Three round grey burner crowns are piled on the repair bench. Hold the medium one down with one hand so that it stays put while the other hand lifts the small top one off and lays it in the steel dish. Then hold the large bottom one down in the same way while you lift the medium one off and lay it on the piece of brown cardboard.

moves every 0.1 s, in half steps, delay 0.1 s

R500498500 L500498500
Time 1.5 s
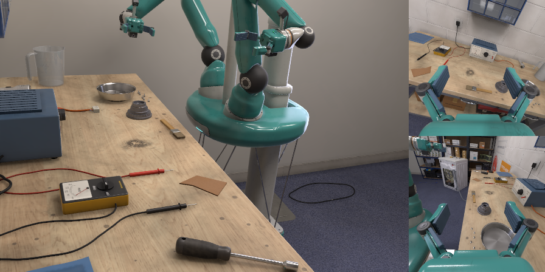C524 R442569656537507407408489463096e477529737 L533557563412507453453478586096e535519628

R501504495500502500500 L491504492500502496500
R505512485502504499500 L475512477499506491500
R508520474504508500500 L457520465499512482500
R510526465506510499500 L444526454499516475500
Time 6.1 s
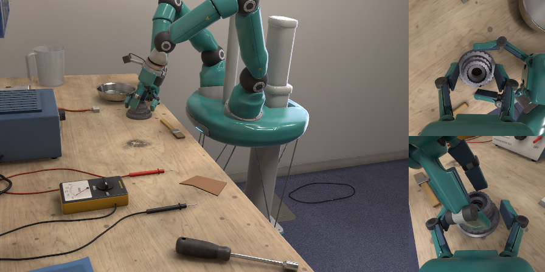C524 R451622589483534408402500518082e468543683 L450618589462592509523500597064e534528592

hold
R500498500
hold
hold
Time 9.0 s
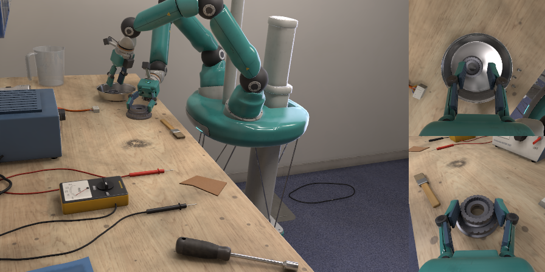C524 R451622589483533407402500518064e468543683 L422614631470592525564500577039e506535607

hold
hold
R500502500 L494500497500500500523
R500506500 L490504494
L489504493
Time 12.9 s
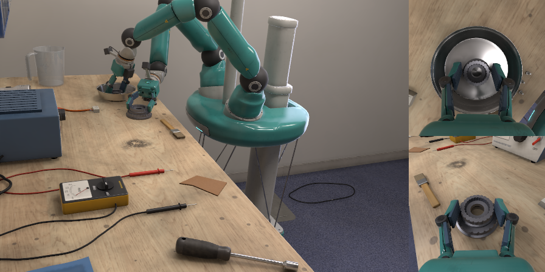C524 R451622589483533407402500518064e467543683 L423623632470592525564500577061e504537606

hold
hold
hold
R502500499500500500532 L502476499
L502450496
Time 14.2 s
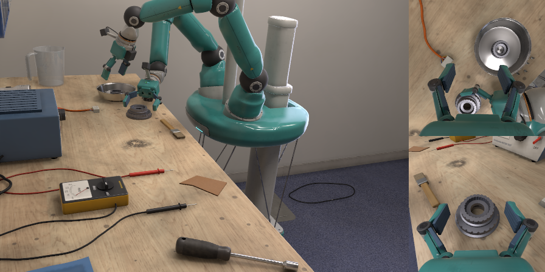C524 R451623589483533407402500518096e468543683 L425601608464591520549500587077e516531600

R500512496 L545498414500482504500
R500514496 L567498427501480502500
R502512496501500502500 L583498443501480502500
R501508497 L588502456501482502500
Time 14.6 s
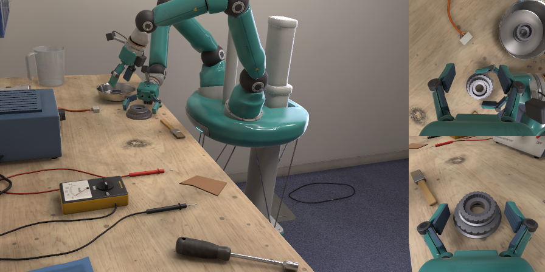C524 R451626588483534407402501518096e467545681 L436601590459590516536500593077e526529594

R502504499 L588514473501482502500
L577524486500484500500
L549532504500490500500
L522534518
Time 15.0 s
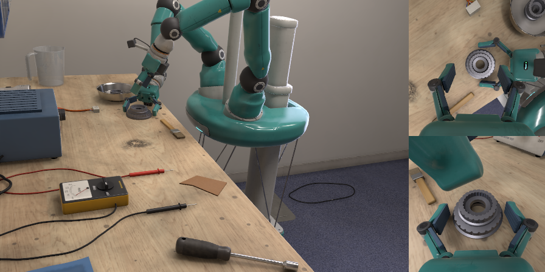C524 R451627588483534408402500518096e466546680 L453605585456589511524500597077e542525594

L506522515
R500498500
hold
hold
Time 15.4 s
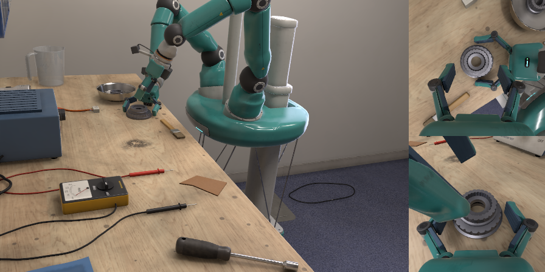C524 R451627588483534408402500518096e466546680 L455610587456589511523500597077e543525594

R500498500500500500481 L496512500
L490526503
L484538504
L481542504
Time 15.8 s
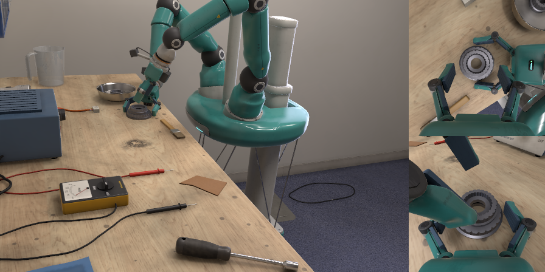C524 R451627588483534408402500518090e466546680 L453614588456589511524500597077e541525593

L486536503
L492526502
L495516503
L497512502498500501476
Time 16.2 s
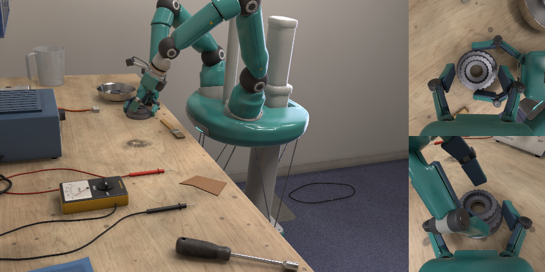C524 R451627588483534408402500518087e466546680 L450621588456589511524500597077e535528591

R500502500
R500506500 L500500500
hold
hold
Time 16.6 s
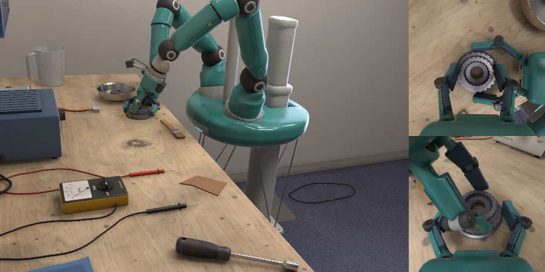C524 R451627588483534407402499518087e466547680 L450622588455589510524501597065e534528591

hold
hold
L500482500
L502462496502498499500
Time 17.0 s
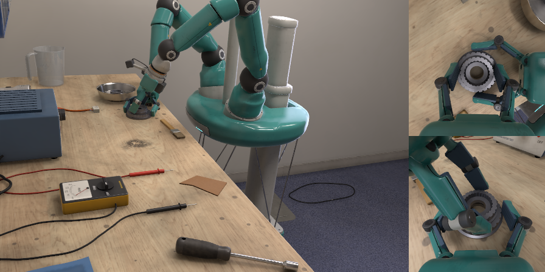C524 R451627588483533407402499518087e466547680 L450622588456589510524500597064e534528591

L510442478500496500500
L521436456500492500500
L535454429500484500500
L545478410500478500500
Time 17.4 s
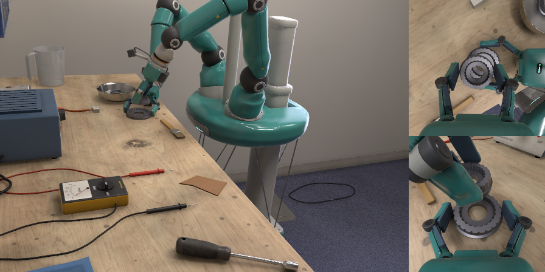C524 R451627588483533407402499518087e466547680 L453611582455589508519500598064e540526592

L550492402500478500500
L551498399499478498500
L551502399499476498500
L551502399499476498500
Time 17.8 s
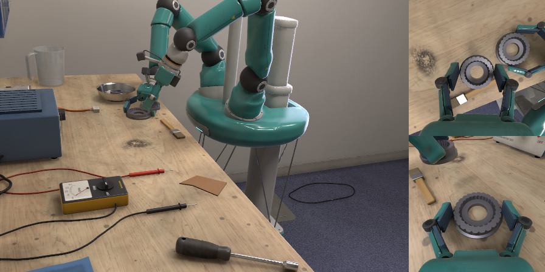C524 R451627588483533407402499518087e466547680 L464609561454589501502500600064e547526591

L551502399499476498500
L552502401499476498500
L552504401498476501500
L551502399498478501500
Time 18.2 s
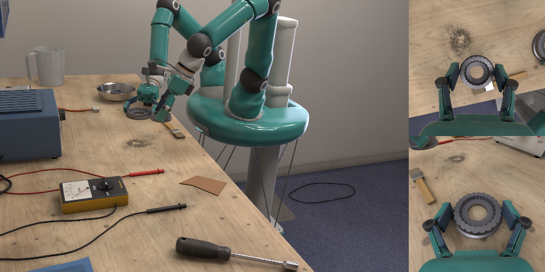C524 R451627588483533407402499518087e466547680 L475610539455589493485500599064e550527587

L551502399499478498500
L552502401499476498500
L550502402500476500500
L552502401500476500500
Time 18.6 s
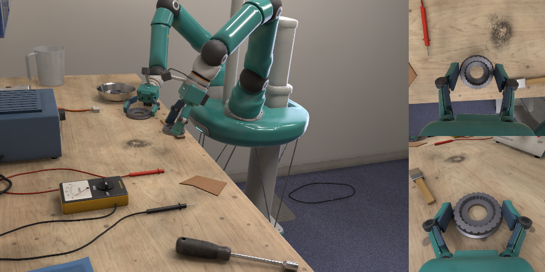C524 R451627588483533407402499518087e466547680 L487611518457589486468500595064e550531581

L551502399497476499500
L551502399497476499500
L550502402499476498500
L550504402500478500500
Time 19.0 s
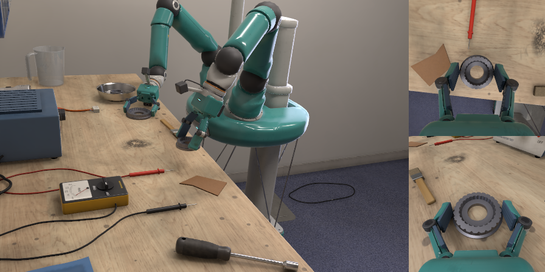C524 R451627588483533407402499518087e466547680 L498612496460589478452500588064e549538573

L548512406498478501500
L545524414497478499500
L535534436499482498500
L522536458500488500500
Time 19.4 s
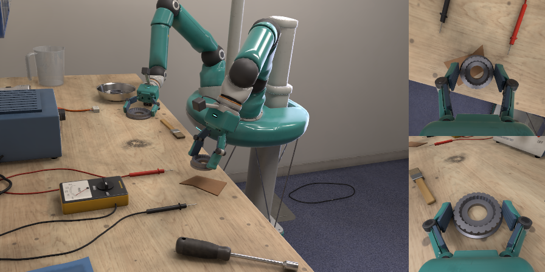C524 R451627588483533407402499518087e466547680 L508616477464589472439500579064e549549562

L509522479
hold
hold
hold
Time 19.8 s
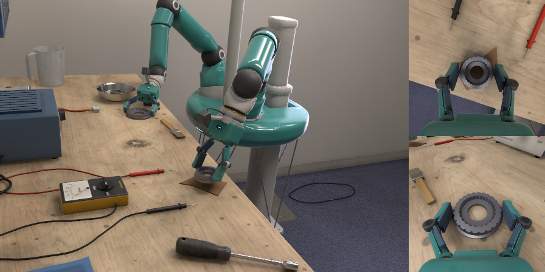C524 R451627588483533407402499518087e466547680 L510620473465589471436500577064e548554558

hold
hold
hold
L498498501
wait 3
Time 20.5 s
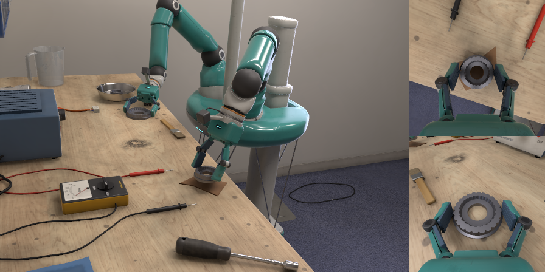C524 R451627588483533407402499518087e466547680 L510620473465589471436500577064e548554558

L500512500
L498522501
L498524501
L500518500
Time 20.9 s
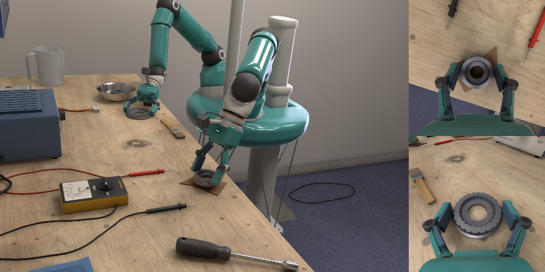C524 R451627588483533407402499518087e466547680 L509623474465589471436500577064e548555558

R502504499 L501512502
R502500499502500499510 L500504500500500500514
R500498500
hold
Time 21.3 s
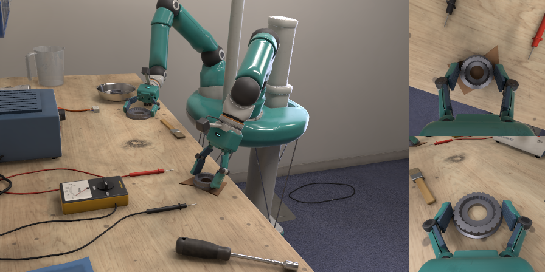C524 R451627588483534408402499518087e466547680 L510625474465589471436500577066e548555558

L500498500
hold
L501498502
hold
hold
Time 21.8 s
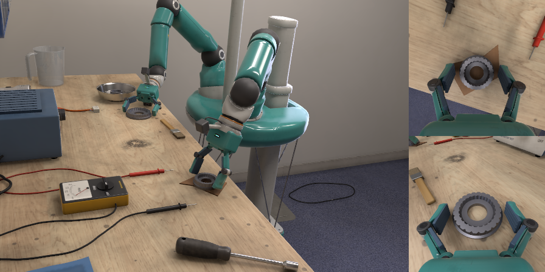C524 R451627588483534408402500518096e466546680 L509626474465589471436500577078e548555558

hold
R503498501
hold
L503498501
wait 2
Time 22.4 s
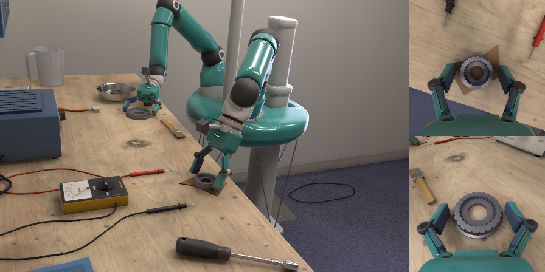C524 R451627588483534408402500518096e466546680 L510626474465589471436500577078e548555558

hold
R502484512 L505478504
R505468525 L508454507
R508452542 L513430511
R511444551 L515416514500500500518
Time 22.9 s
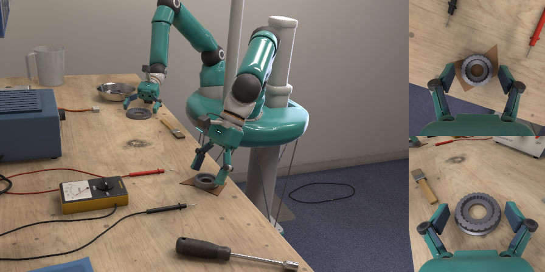C524 R452624590483534408402500518096e467544683 L510622474465589471436500577078e549553559

R511442556 L517412513
R511448556 L517416513
R510458545 L513432511
R507470533 L509450508
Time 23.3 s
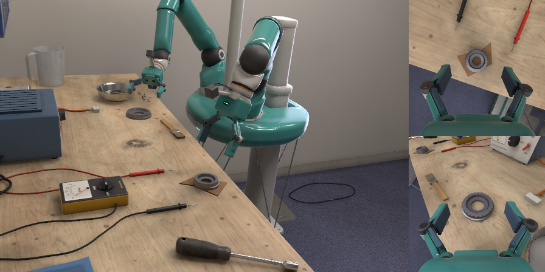C524 R454613602483534408402500518096e472534696 L514604477465589471436500577095e551547564

R503484517 L505474504
hold
hold
hold
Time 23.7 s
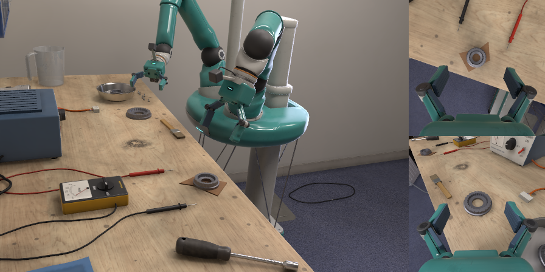C524 R455609606483534408402500518096e474531701 L515597478465589471436500577096e551545565

hold
hold
hold
hold
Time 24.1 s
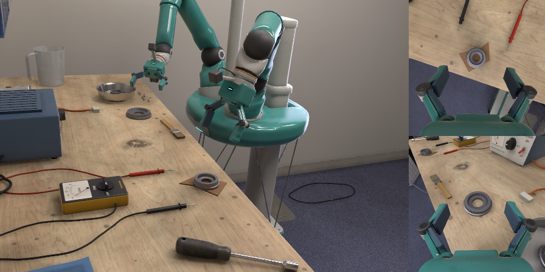C524 R455609606483534408402500518096e474531701 L515597478465589471436500577096e551545565

hold
hold
hold
hold
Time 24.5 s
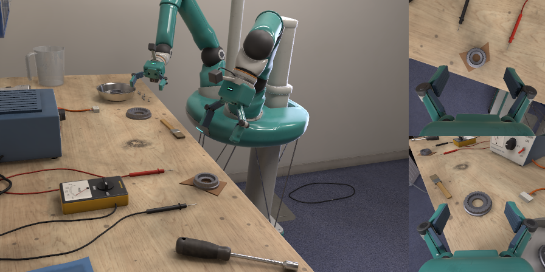C524 R454609606483534408402500518096e474531701 L515598478465589471436500577096e551545565

done
